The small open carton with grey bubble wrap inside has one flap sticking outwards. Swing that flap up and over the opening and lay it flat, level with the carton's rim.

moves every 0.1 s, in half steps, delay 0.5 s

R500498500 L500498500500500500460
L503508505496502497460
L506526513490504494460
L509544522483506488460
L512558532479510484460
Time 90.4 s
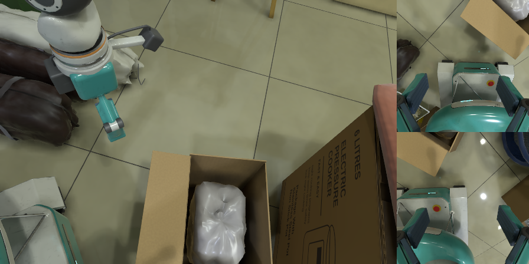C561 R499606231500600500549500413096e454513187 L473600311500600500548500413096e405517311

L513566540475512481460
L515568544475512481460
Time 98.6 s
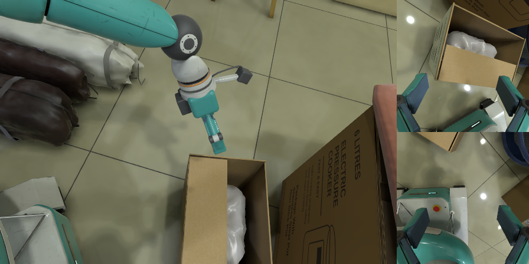C561 R499606231500600500549500413096e454513187 L524634320537588470515463409096e438556321

hold
hold
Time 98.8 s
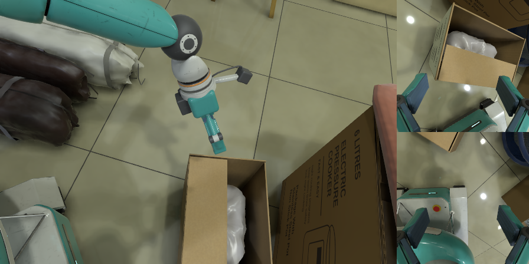C561 R499606231500600500549500413096e454513187 L524634320537588470515463409096e438556321

done
